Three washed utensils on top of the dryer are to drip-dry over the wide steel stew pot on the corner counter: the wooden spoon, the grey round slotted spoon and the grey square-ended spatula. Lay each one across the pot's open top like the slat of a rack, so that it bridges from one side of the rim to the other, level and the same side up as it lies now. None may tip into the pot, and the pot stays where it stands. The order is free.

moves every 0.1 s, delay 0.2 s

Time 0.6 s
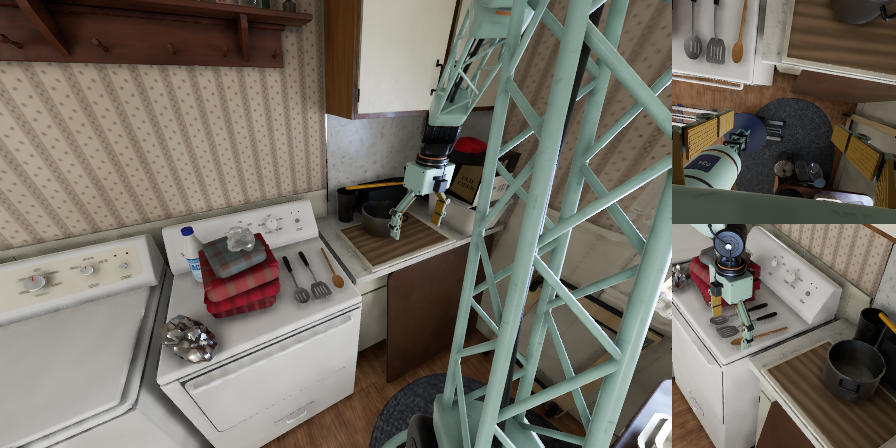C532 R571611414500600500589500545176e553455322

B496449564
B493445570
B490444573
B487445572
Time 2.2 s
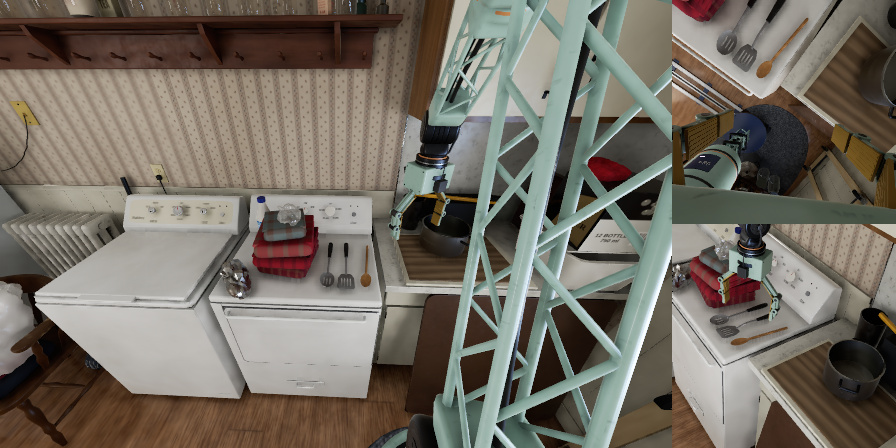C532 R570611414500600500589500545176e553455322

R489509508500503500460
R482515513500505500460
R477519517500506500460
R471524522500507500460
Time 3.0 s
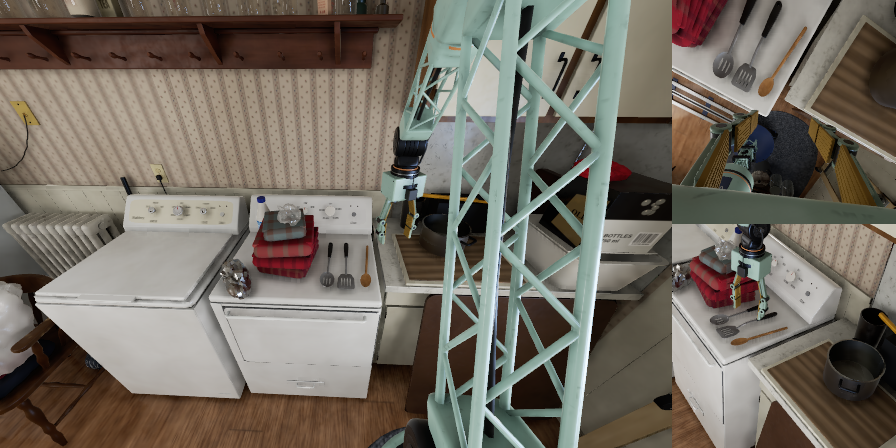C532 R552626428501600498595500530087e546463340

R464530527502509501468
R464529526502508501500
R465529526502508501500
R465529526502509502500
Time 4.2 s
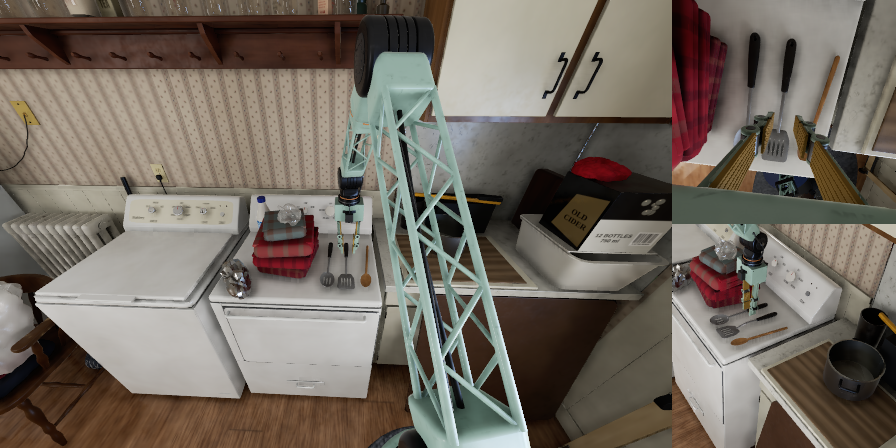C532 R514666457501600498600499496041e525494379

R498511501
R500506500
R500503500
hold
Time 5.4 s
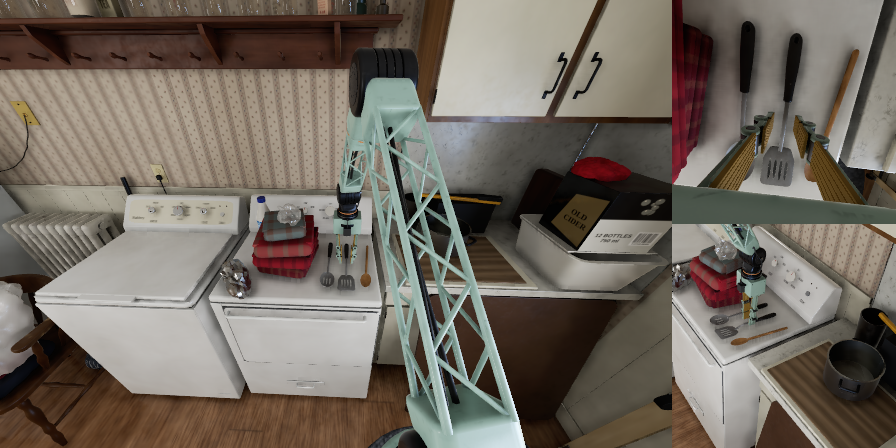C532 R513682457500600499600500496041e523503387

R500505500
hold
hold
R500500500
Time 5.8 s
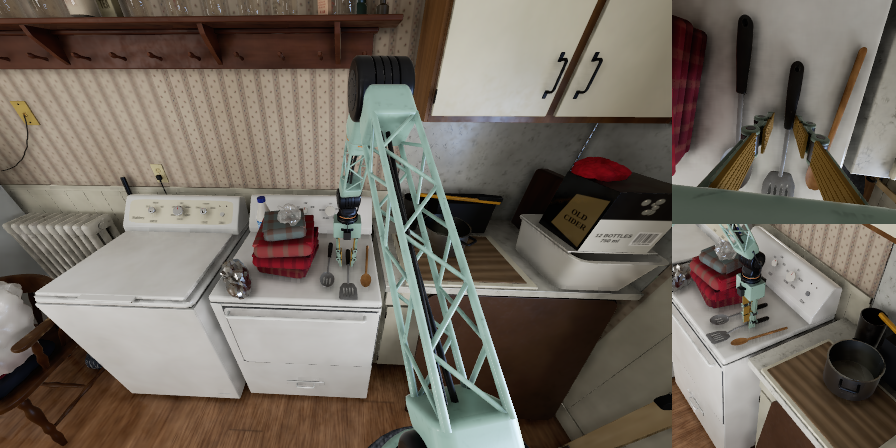C532 R513685457500600500600500496041e523504389

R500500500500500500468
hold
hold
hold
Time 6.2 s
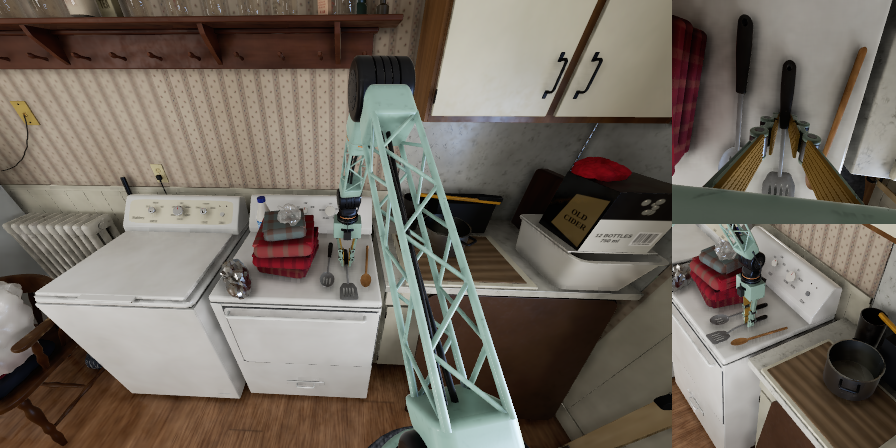C532 R513685457500600500600500496019e523504389

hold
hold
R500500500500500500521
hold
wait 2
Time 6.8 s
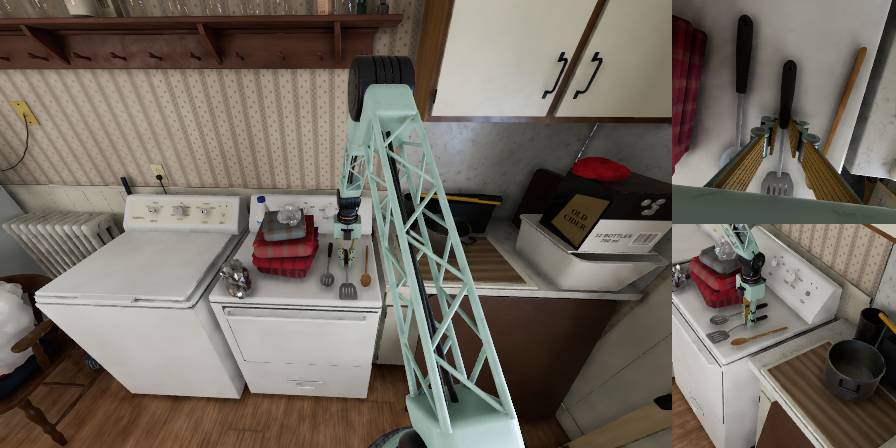C532 R513685457500600500600500497025e523504389

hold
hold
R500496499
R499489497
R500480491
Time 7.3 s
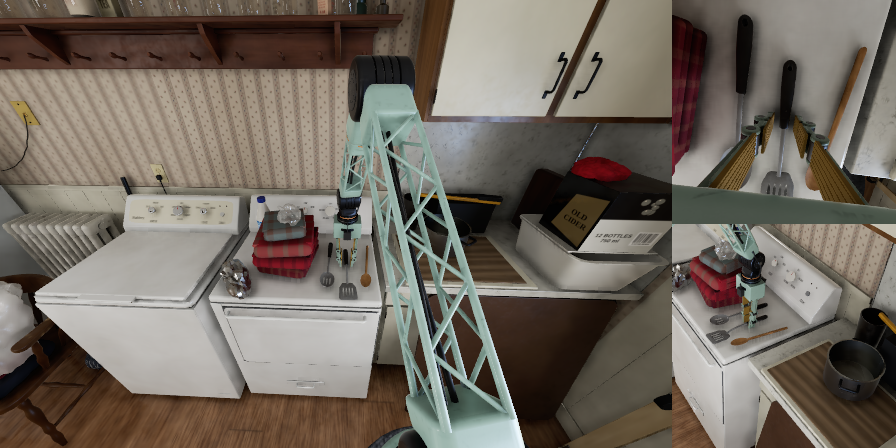C532 R513684457500600500600500496040e523504388

R500475482500499500500
R501478476499498500500
R501485477499497500500
R501492482499497500500
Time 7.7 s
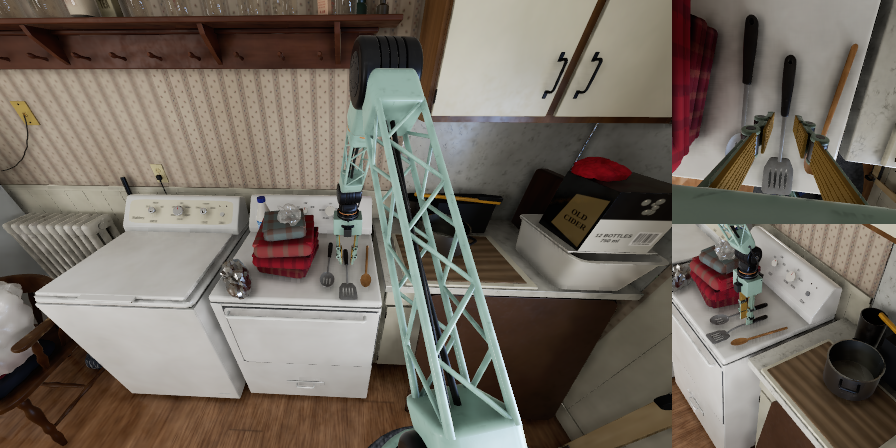C532 R513675451500600501600500498040e524495381

R500495487
R500497492
R500499496
R500500498499499500500
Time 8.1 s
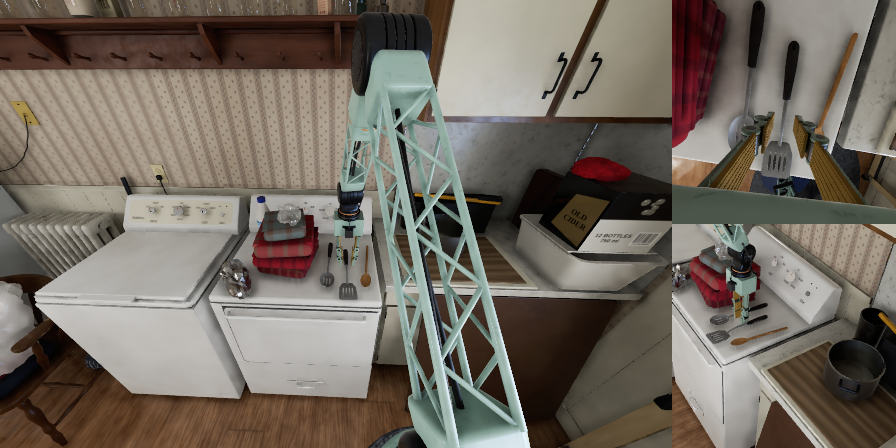C532 R513672444500600501600500501040e524491376

R500500499
hold
hold
hold
R500508499
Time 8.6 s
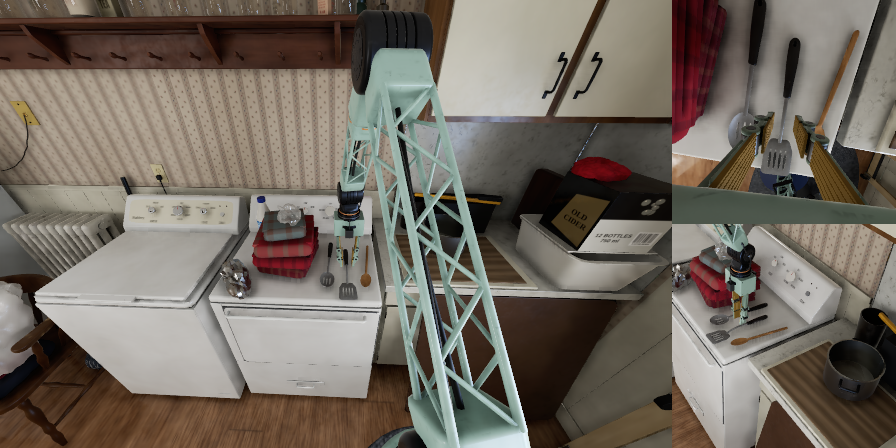C532 R513672444500600500600500502040e524491376

R500515498
R500521499
R500521499
R500518500
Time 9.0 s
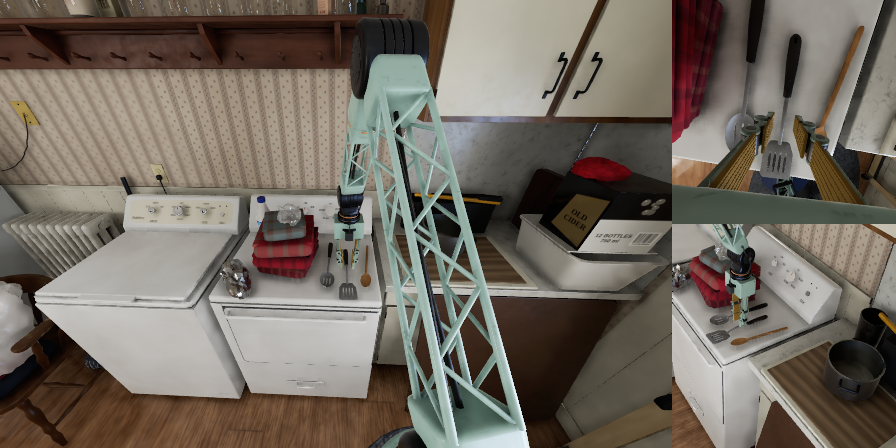C532 R513677443500600500600500502040e523494379

R500513500500500500490
R500508499
R500505500
hold
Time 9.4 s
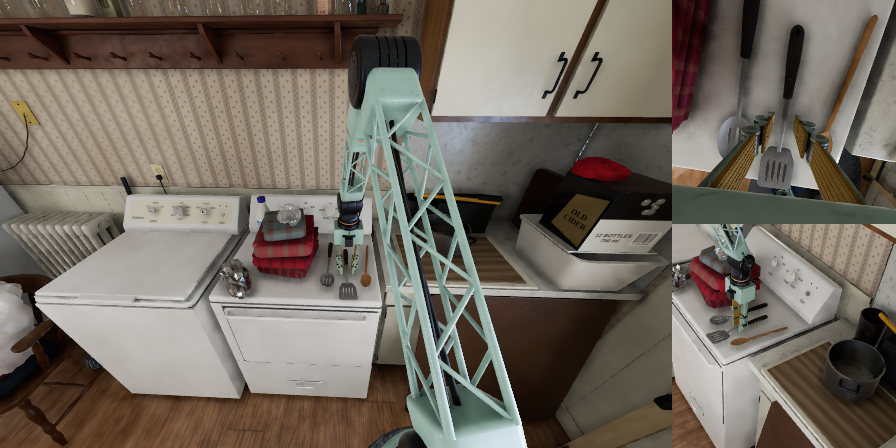C532 R513684443500600500600500502040e523498383

hold
R500500500500500500470
hold
hold
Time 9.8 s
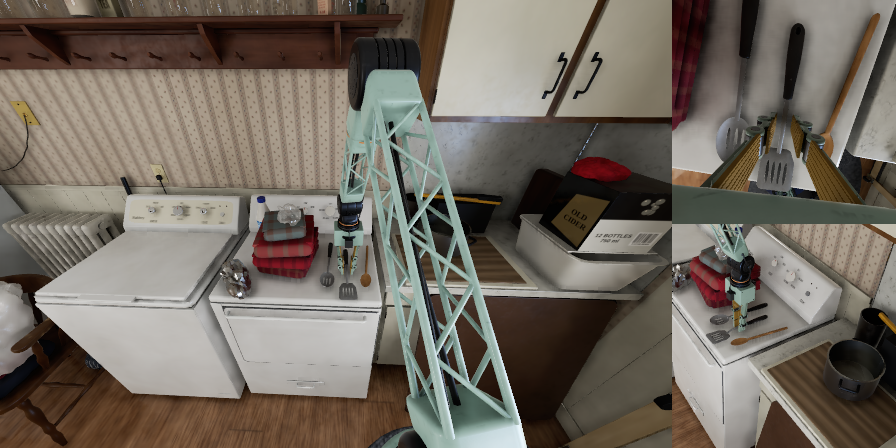C532 R513684443500600500600500502021e523498383

hold
hold
hold
hold
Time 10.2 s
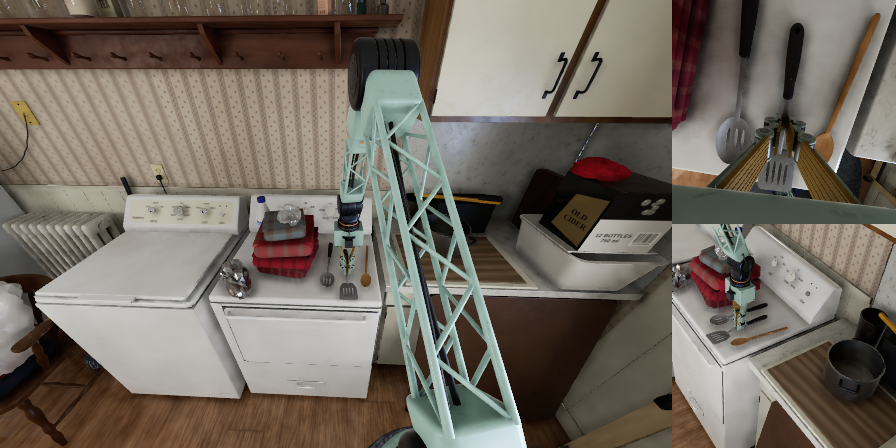C532 R513684443500600500600500502008e523498383

hold
R500492500
R500483500
R500472499
R500464500
R503455501
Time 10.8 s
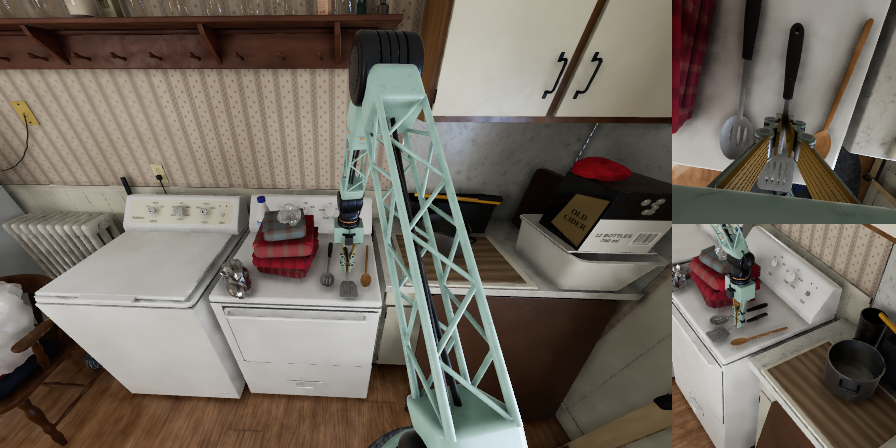C532 R513678443500600501600500502008e523494379

R507449504
R514450507
R521453511499501500500
R531461516499505500500
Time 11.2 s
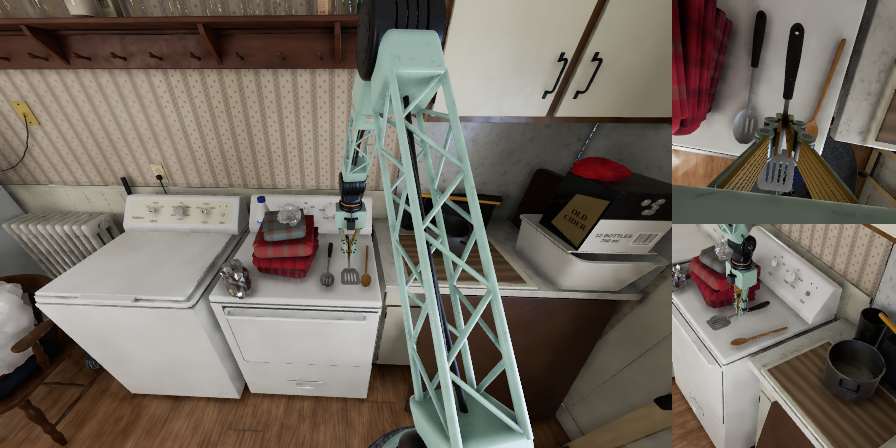C532 R516657445500600501600500502008e527483368

R538469520499510500500
R543480523499514500500
R547487524500517499500
R548495525501518499500
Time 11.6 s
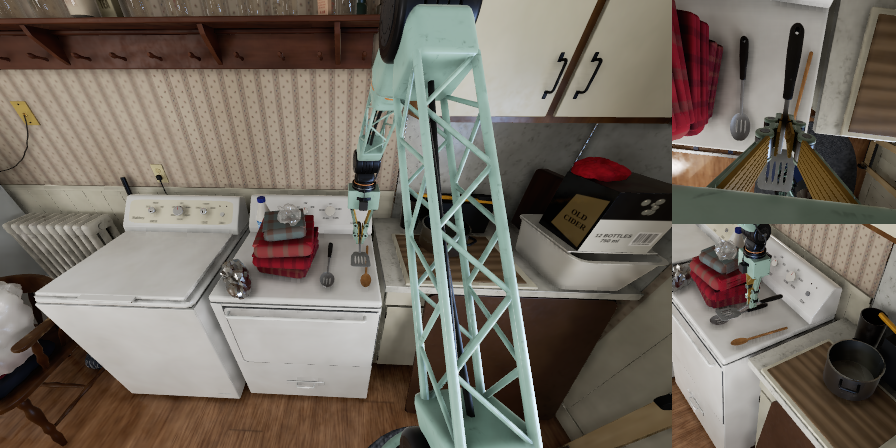C532 R531643453499600499599501488008e537480365

R548499525501519498500
R548500525501519498500
R548500524501518498500
R549501524501518499500
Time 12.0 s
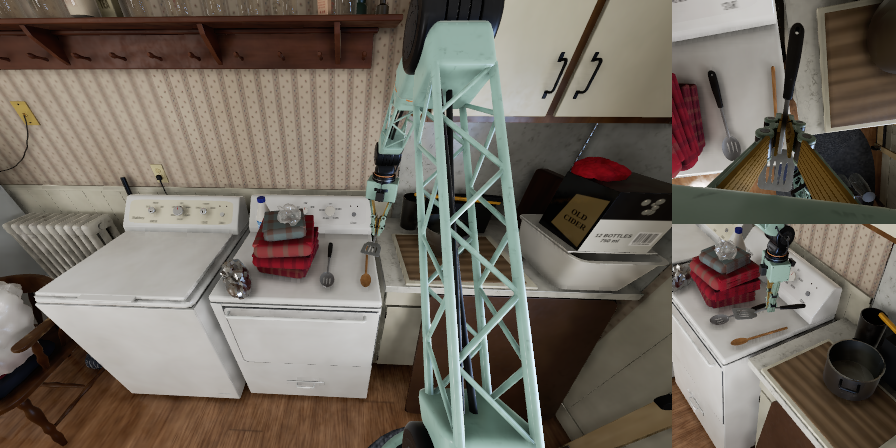C532 R552641463499600499592501461008e548484370

R548502525501519499500
R548502525501519498500
R548501524501518498500
R548501524502518498500
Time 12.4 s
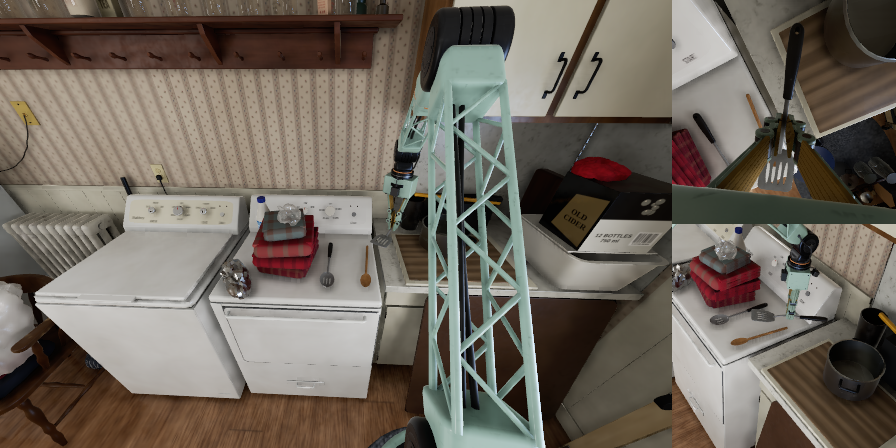C532 R572641473499600498578500437008e559492377

R548501525502519499500
R547501524501519499500
R547501524501518498500
R547501525502518498500
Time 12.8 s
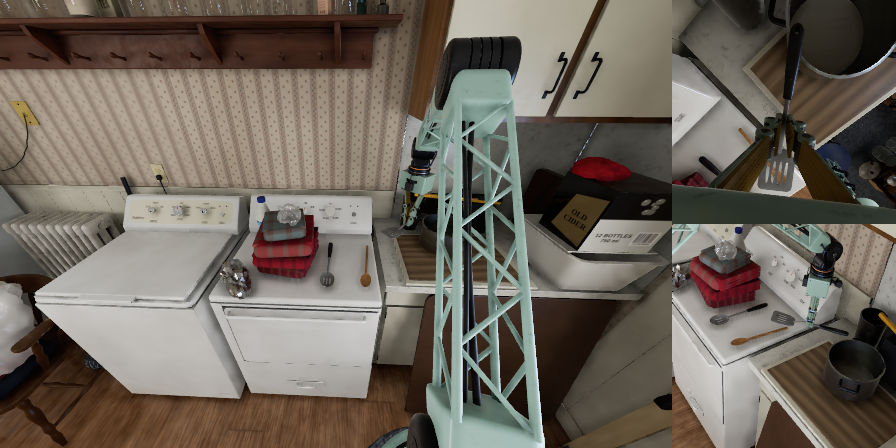C532 R593641484499600498557500418008e570501384

R548501525502518498500
R548501524502518499500
R547502524501518499500
R548501525501519499500
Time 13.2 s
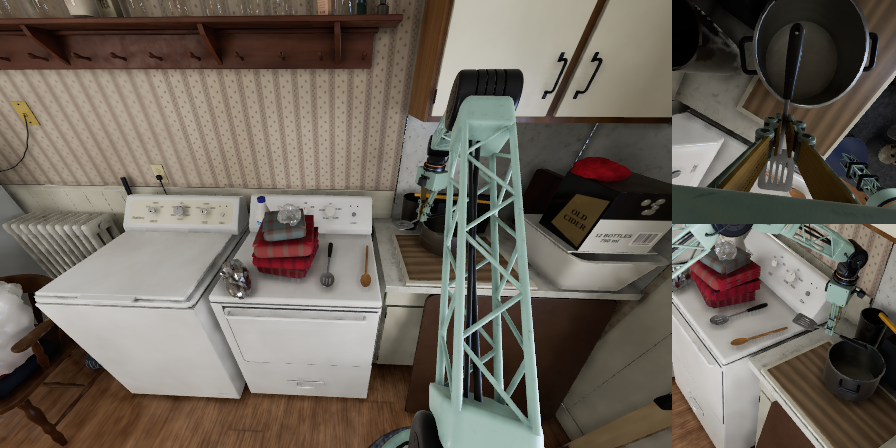C532 R613642494499600499533499406008e581513390

R547502525502518498500
R542502522502516498500
R535501519502514498500
R528501515501510499500
